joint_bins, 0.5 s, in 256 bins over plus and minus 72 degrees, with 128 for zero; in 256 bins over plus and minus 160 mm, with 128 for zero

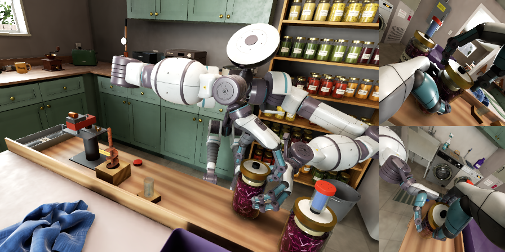R joints -36 135 83 109 100 -55 9, 715 -35 180, -1 1 -100, 55 84 0, 80, tips 20 6 153, 31 106 154, 6 107 154. L joints 105 52 -82 125 12 -33 144, 718 -35 97, 16 -93 -33, -99 -16 -1, 86, tips 19 -5 153, 29 -112 155, 5 -112 155. Torso joints 284. Camera 1233 -229 532, -91 -4 -41, -7 100 7

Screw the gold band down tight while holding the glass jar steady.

129 136 130 139 85 95 226 141 128 129 128 128 127 128 128 128 128 128 128 128 128 128 128 128 154 129 128 128 128 128 128 128 128 128 129
